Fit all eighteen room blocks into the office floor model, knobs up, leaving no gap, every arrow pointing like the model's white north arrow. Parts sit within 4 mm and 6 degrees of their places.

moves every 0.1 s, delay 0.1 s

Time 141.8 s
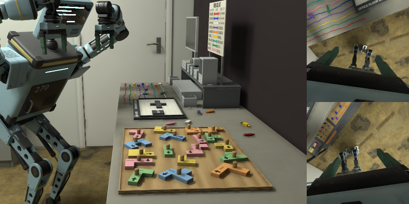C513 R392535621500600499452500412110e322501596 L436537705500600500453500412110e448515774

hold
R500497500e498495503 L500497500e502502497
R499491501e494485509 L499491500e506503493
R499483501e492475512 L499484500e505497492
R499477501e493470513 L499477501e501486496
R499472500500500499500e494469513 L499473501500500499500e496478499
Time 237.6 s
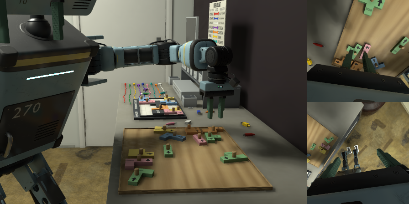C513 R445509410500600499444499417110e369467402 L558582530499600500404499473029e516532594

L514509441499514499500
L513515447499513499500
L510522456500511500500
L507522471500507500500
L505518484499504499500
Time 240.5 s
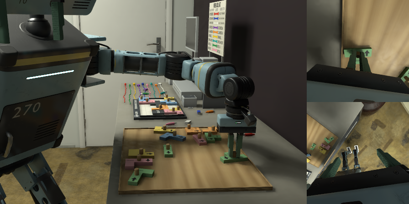C513 R445509410500600499444499417110e369467402 L566602495500600500400500500011e524540559

L500478502e501487503
L498469512500499500500e501482513
L496466526501498500500
L495473542500494501500
L493483555500490501500
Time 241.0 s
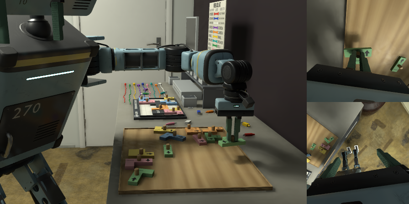C513 R445509410500600500444500417110e369467402 L565589503501600500400501498011e524534565

L492493562500487500500
L491498562500486500500
L491500563501485501500
L491500562501484501500e475499550
L492500563500484500500e472497548
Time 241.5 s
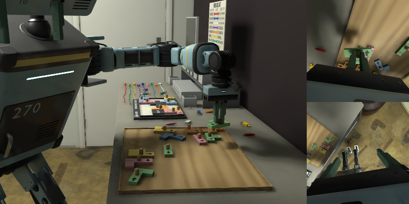C513 R445509410500600500444500417110e369467402 L560586536500600500404500473011e515533595

L492500563500484500500
L491500563500485501500
L491500563501485501500
L492500562501484500500
L492499562500484500500
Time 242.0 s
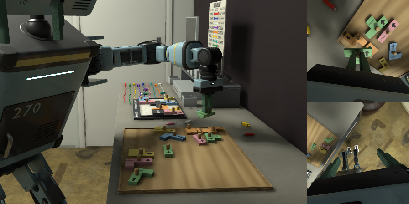C513 R445509410500600500444500417110e369467402 L554586570500600500416500446011e498534618

L491499562500485500500
L491500563500485500500
L492500562501485500500
L492500562501484500500
L491500562500484500500e474504513
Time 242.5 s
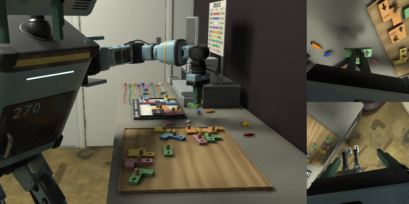C513 R445509410500600500444500417110e369467402 L549586604500600500435500424011e479535631

L491500562500484500500e476505511
L492500557501485500500e483503507
L494500550501486500500e487501505
L495500537501490500500
L497499525500494500500
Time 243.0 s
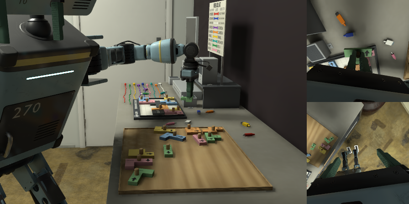C513 R445509410500600499444499417110e369467402 L544586634500600500459499409011e468536636

L499500513
L499500504
hold
hold
hold
B497504508
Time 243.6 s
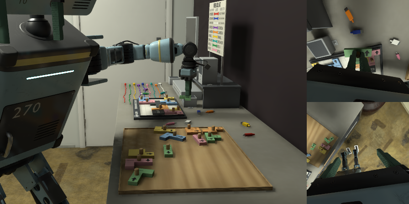C513 R445509410500600499444499417110e369467402 L543586638500600500462500408011e467536637

B492512522
L500501502 B486521537
B482526546
B481528550
B483526546
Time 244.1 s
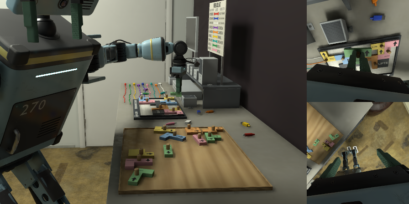C513 R455509425500600500453500412110e380467410 L530586662500600500471500404011e454536653

B486521537
B491513524
hold
hold
hold
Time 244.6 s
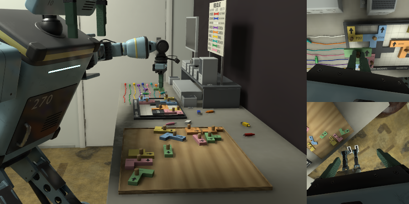C513 R464508445500600499463499407110e392467421 L511586689500600499482499402011e437536670

hold
hold
hold
hold
hold
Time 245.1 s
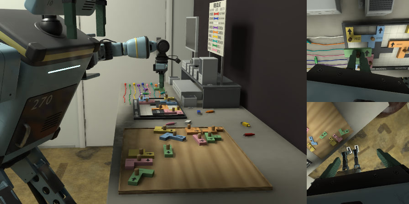C513 R464509444500600499463499407110e392467420 L512586687500600499482499402011e438536670

hold
hold
L500506500
L501512499
L501515499501500500500
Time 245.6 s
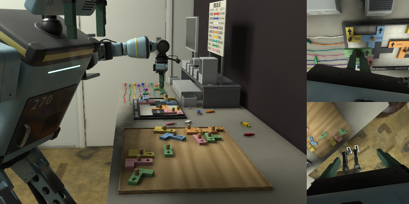C513 R464509444500600499463499407110e392467420 L512587687500600500482499402011e438536670

L501513499
L501508499
hold
L500500500
hold
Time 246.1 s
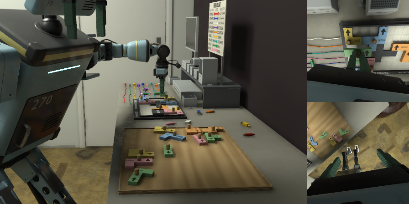C513 R464509444500600499463499407110e392467420 L513592687500600500482500402011e438536670

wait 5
L500504501
L501509502500500499500
L501511502
L500510501
L500507500
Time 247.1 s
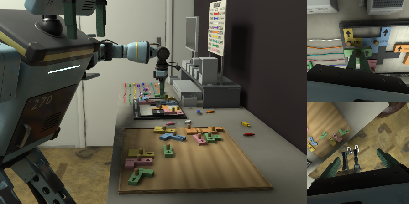C513 R464509444500600499463499407110e392467420 L513596688500600500482500402011e438536670

hold
L500501500
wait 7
L500501499
L500504499
L499506500
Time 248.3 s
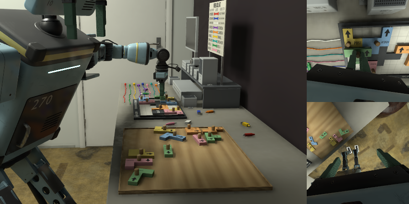C513 R464509444500600499463499407110e392467420 L513597688501600500482501402011e438537670

L500507501
L500506500
L500505500
L500504500
hold
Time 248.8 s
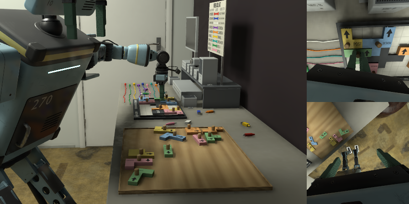C513 R464509444500600499463499407110e392467420 L513601688500600500482501402011e438537670

hold
hold
L500500500500500500510
L500500500500500500507
hold
hold
